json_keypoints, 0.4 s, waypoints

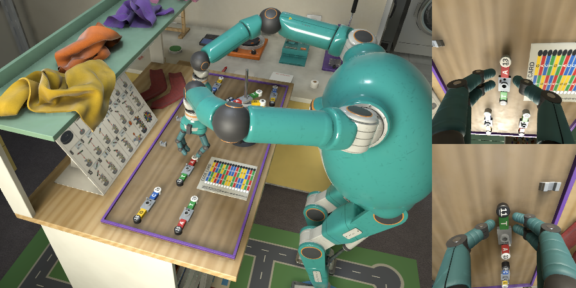R 614 -100 36, 5 -9 -99, 100 4 5, 29, tips 0 -24 146, 12 22 147, -12 23 146. L 548 173 65, 6 8 -100, -100 8 -5, 29, tips 0 24 146, 12 -22 147, -12 -23 147. Base. Camera 185 1049 930, 23 -72 -66, -95 -30 0
{"right": {"points": [607.8, -89.5, 155.3, 589.4, -100.9, 34.8, 638.5, -99.2, 37.2], "thumb": [0.0, -24.0, 145.7], "index": [11.5, 22.1, 146.7], "middle": [-11.5, 22.5, 146.4]}, "left": {"points": [540.9, 163.6, 184.2, 523.1, 175.5, 63.6, 572.0, 171.5, 66.0], "thumb": [0.0, 23.8, 145.7], "index": [11.5, -22.3, 146.6], "middle": [-11.5, -22.5, 146.5]}, "base": [0.0, 0.0, 0.000]}

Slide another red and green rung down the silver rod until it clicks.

{"right": {"points": [607.8, -89.6, 146.2, 598.0, -100.6, 26.0, 630.3, -99.4, 27.6], "thumb": [0.0, -14.5, 145.7], "index": [11.5, 13.8, 146.7], "middle": [-11.5, 14.5, 146.4]}, "left": {"points": [540.6, 163.5, 184.5, 522.9, 175.3, 63.9, 571.7, 171.4, 66.3], "thumb": [0.0, 24.5, 145.6], "index": [11.5, -22.8, 146.6], "middle": [-11.5, -22.3, 146.5]}, "base": [0.1, 0.0, 0.000]}
